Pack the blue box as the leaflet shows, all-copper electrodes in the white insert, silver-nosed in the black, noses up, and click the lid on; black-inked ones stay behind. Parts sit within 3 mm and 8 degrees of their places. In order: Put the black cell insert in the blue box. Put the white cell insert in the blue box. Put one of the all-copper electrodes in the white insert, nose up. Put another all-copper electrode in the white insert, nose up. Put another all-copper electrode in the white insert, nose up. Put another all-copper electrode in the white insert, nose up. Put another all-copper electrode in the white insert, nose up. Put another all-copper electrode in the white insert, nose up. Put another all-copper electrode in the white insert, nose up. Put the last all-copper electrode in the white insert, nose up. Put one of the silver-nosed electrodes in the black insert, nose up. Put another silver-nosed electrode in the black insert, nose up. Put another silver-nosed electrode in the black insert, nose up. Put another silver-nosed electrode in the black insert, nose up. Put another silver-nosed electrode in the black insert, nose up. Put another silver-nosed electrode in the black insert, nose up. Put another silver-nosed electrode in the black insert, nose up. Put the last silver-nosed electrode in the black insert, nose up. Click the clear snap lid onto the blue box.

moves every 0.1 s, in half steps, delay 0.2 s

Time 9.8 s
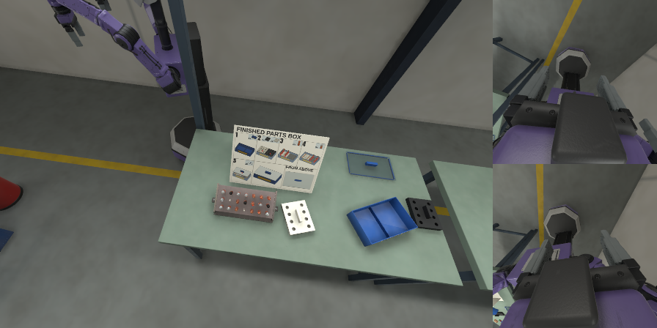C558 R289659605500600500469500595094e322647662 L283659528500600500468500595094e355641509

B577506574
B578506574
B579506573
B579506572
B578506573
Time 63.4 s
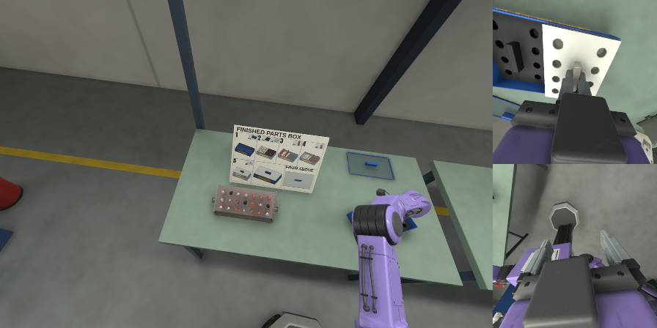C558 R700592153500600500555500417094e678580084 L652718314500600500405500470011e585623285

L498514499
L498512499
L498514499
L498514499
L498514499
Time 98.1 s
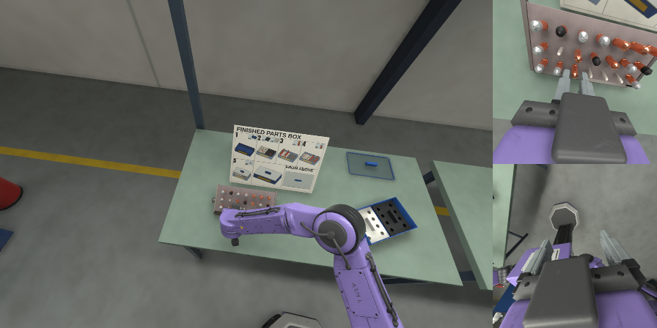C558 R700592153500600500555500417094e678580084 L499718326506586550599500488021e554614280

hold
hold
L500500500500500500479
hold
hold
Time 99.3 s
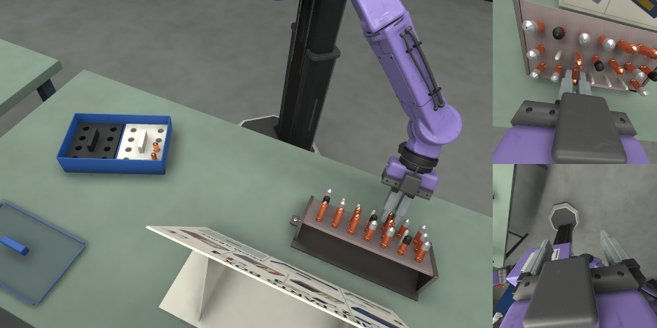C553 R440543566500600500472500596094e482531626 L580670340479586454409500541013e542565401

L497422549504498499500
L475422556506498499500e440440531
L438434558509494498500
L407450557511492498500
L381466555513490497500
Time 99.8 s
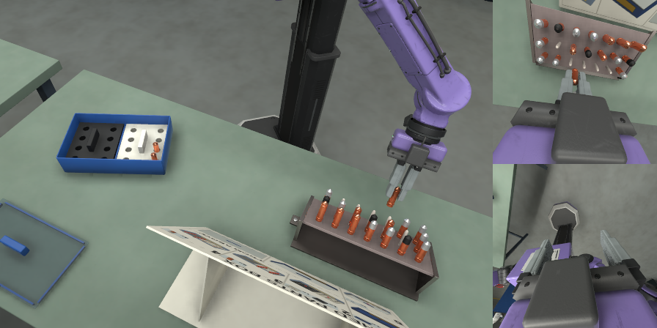C553 R441543566500600500472500596094e482530626 L578656350481588456408500539013e532554406

L371476555515490497500
L367482554517490498500e395464575
L367486554517490498500e397472581
L366488556515488497500e402480587
L364490555515488497500e409482592
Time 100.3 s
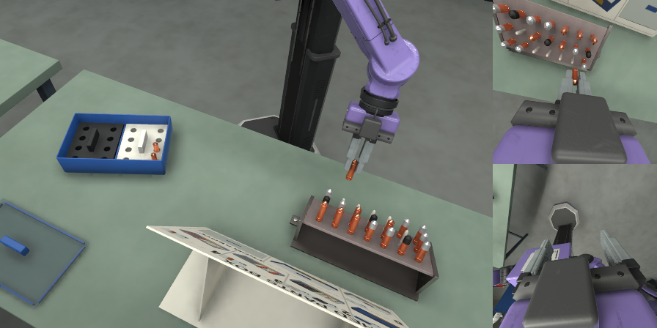C553 R440543566500600500472500596094e482531626 L553650361486592463405498532013e511544420

L364492555515488497500e417488596
L366494556515490497500e425494596
L366498556517490498500e429502597
L367500554517488496500
L365502553517488496500
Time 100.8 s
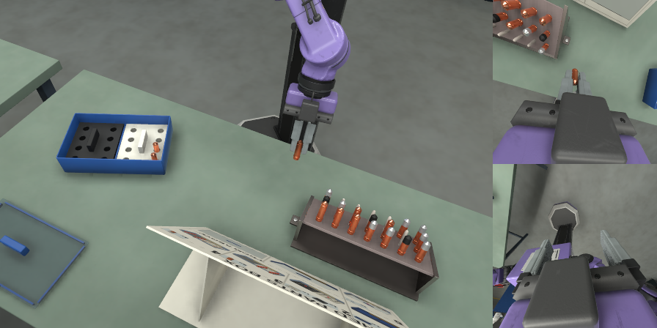C553 R440543567500600500472500596094e482531626 L525648371490595471403498524013e494542440

L365504553515488497500
L364506555515490497500e458520585
L366508556515490497500e462526577
L368510556515488497500
L367512554515488497500e484512545
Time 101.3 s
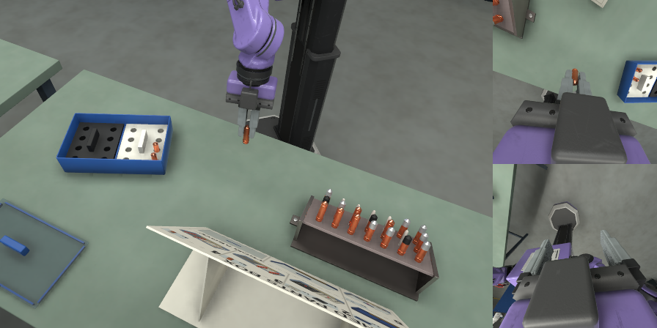C553 R440543566500600500472500596094e482531626 L498649382495598481401498515013e483545458

L367516554515488497500e496500526
L367516554515488497500e502496509
L367518554515488497500e498502502
L369520552515488499500e496508491
L378528550513490499500e488520489
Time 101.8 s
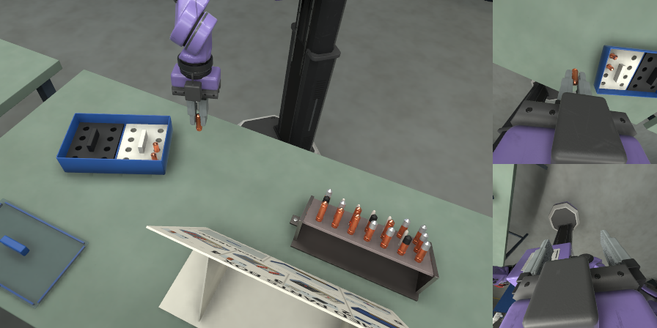C553 R440543566500600500472500596094e482531626 L470652393499600491400500507013e481547465

L389534545511490498500e482532490
L414540534509492498500e477540491
L439542525508494500500e478540489
L464538514e484532490
L482530506e490522491
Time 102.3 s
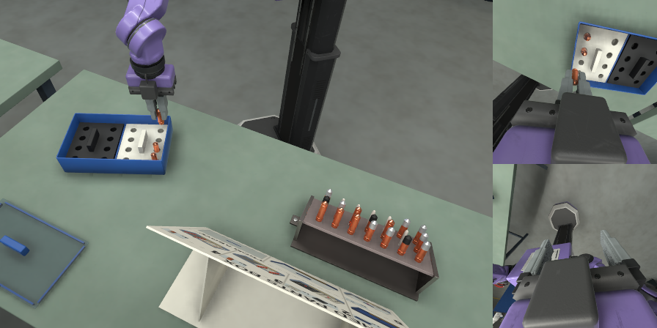C553 R440543567500600500472500596094e482531626 L449659402501600499400501500013e478554463

L493520503e495512495
L498512502
hold
L500502500
hold
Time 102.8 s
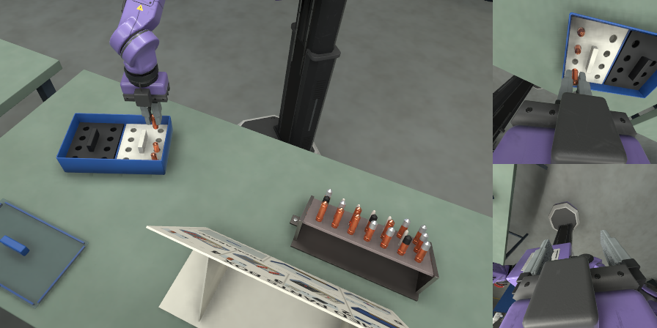C553 R440543566500600500472500596094e482531626 L447663403500600500400500500013e476557461

hold
L500510498
L500522498500498500500
L500540498
L502550500
L500552500
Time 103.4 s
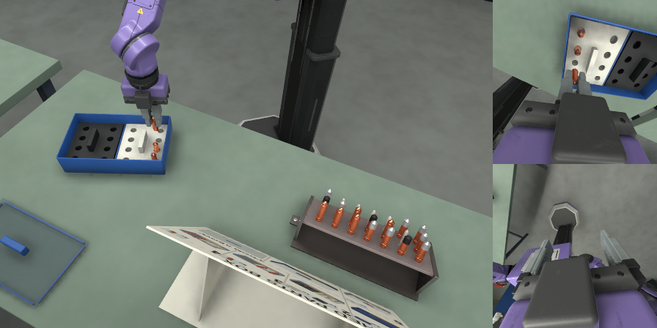C553 R440543567500600500472500596094e482531626 L447666402500600500400500499013e475559460

L500548500
L500540500
L502536500
L500528500
L500524500
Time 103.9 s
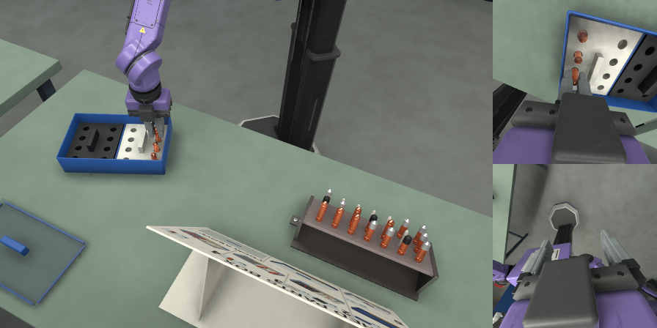C553 R440543566500600500472500596094e482531626 L447677402500600500400500499013e474564457

L500516500
hold
hold
hold
L502500500500500500514
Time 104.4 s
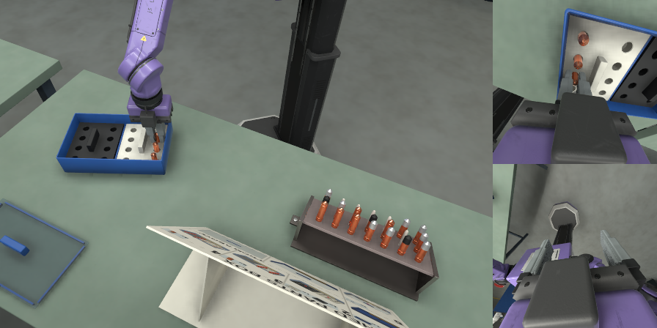C553 R440543566500600500472500596094e482531626 L447679402500600500400500499013e473566456

L502500500500500500505
hold
L500500500
L500498500
L500486500
L500468500e503482513
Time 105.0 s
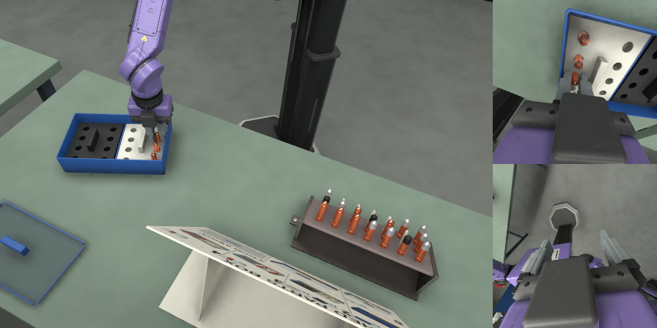C553 R440543566500600500472500596094e482531626 L447679402500600500400500499018e473566456

L507440495e510464521
L521418490498502502500
L550414477496504501500
L582422463493506503500
L608442451491508502500
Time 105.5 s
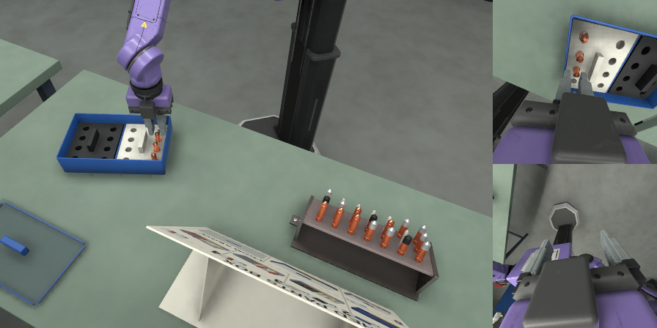C553 R440543567500600500472500596094e482531626 L450668401500600499400500500018e476558460

L621456445489510502500
L626466442489510502500e537452473
L628470443487510501500
L628472443487510501500
L628472443487510501500
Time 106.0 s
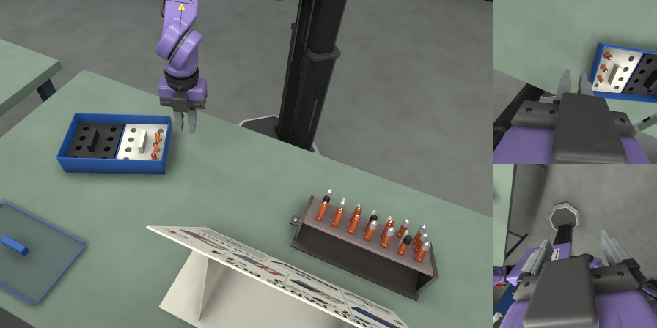C553 R440543566500600500472500596094e482531626 L473658390497600492400498506018e484546455

L630474441487510501500
L630476441487510501500e562462444
L630478441485510503500e568464444
L628478441485510503500
L628478441485512503500
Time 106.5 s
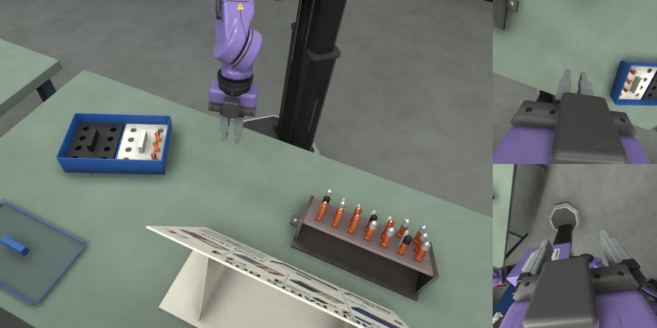C553 R440543566500600500472500596094e482531626 L500653378494598483401497514018e496537444

L629480439485512503500
L631484439483514502500
L631488439483514502504
L630492441481514502500e608492449
L628496441481514502500e591506451
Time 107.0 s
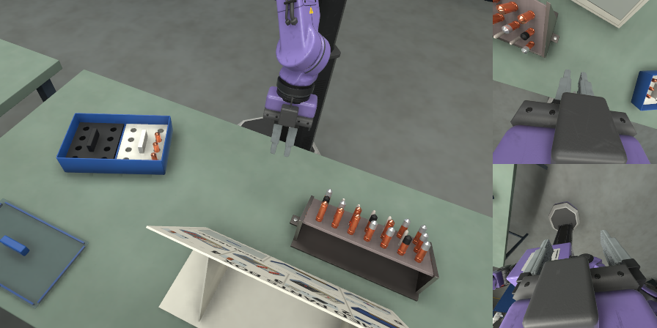C553 R440543566500600500472500596094e482531626 L529649365489595472403496524022e518531432

L629502439479516503500e575520449
L624510440477518503500e564534445
L616522440476518505500e549548439
L604530441477518503503e535560434
L580538446481514502500e522564439
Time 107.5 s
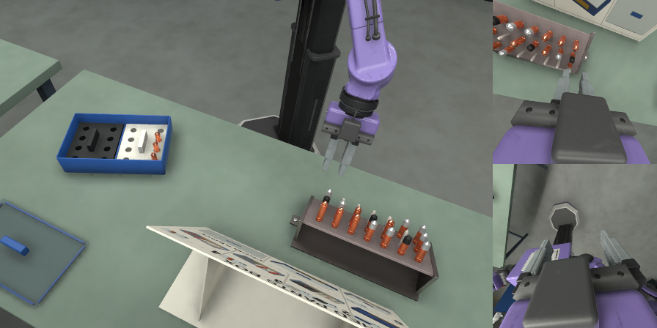C553 R440543567500600500472500596094e482531626 L554651353482590461407497536023e534535421

L553540455485510501496e512562447
L526534467e503550462
L509524477494502501500e496536474
L501514486e491524484
L499510494e488518489
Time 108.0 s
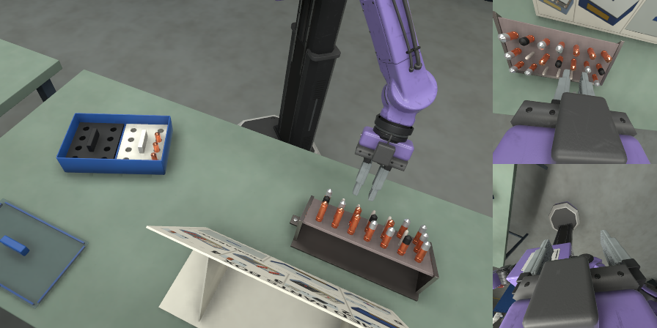C553 R440543566500600500472500596094e482531626 L563658345479587455409500541021e536547411

hold
hold
hold
L500500500
hold
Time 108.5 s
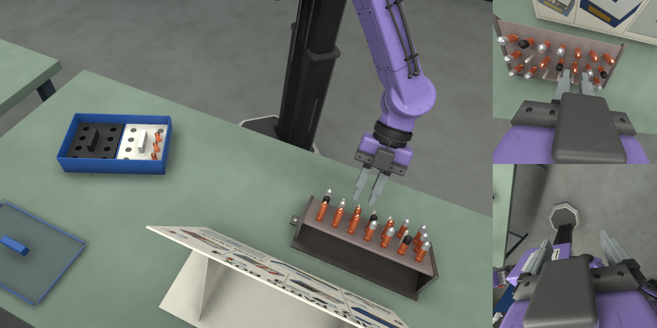C553 R440543566500600500472500596094e482531626 L563659344479586454409500541021e535549409

hold
L499510496
L496522491
L493534484
L490540481
L490536481
L493528486
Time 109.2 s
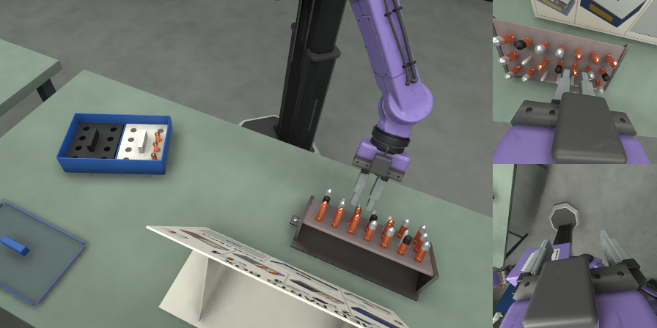C553 R440543566500600500472500596094e482531626 L562663342479587454409500541021e536552407

L496516491
hold
hold
L500502500500500500479
hold
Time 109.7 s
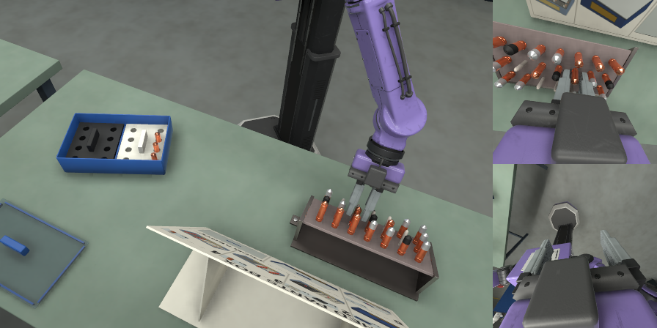C553 R440543566500600500472500596094e482531626 L561667340479586454409500541021e537555406

hold
L500500500
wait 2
L503488507
L507472516
L512450527
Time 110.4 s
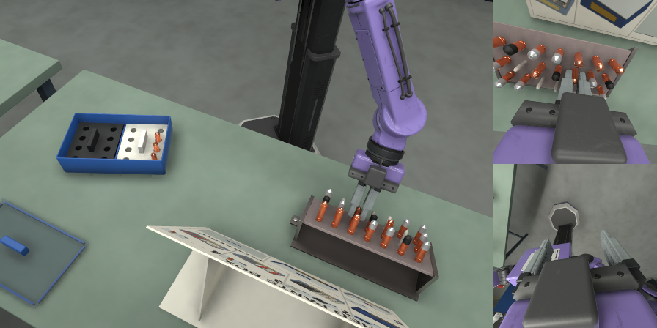C553 R440543566500600500472500596094e482531626 L561667340479586454409500541013e537554406

L512432538
L496422546502498498500
L470420551506496499500
L432434546511494498500e425444561
L398452543513492497500e410456564
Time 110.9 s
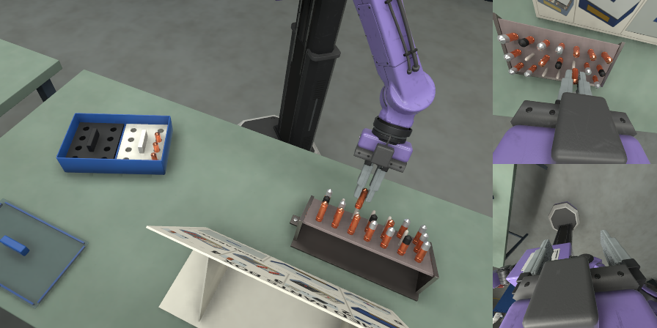C553 R441543566500600500472500596094e482530626 L562654348480587455408500540013e532544413

L375470537515490497500e401470566
L364480539515488495500
L364486541517488496500
L363490545517488496500
L366492548517488498500e407504575
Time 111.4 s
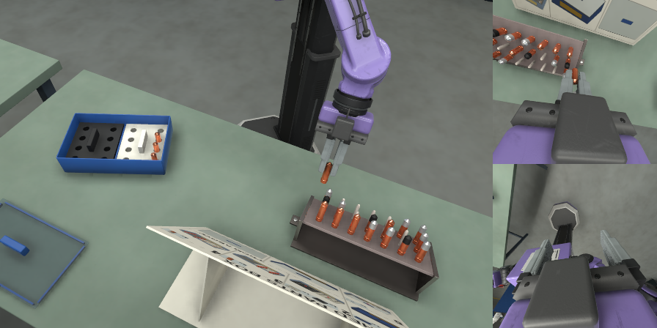C553 R440543566500600500472500596094e482531625 L538647356485591462406499533013e513537427

L365496551517488498500
L366498556517488498500
L367502560517488498500
L371502563517486498500e430526585
L374504568517486498500
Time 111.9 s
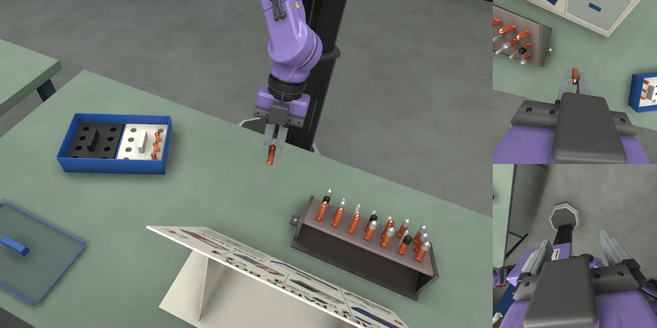C553 R440543566500600500472500596094e482531626 L510645366490595472403497525013e495539443

L375508572517486496500
L376512575517488496500
L380514577515488495500
L381516580515488497500
L384520585515486497500e483514549
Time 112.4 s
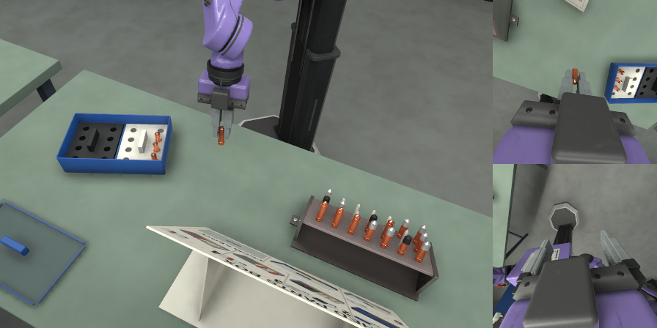C553 R440543567500600500472500596094e482531626 L484647380495598482401498515013e484545459

L386522587517486498500e495502530
L389524590517486498500e504492511
L391526590517488498500e506490499
L400532586515488499500e502496492
L411538578513490499500e496508491
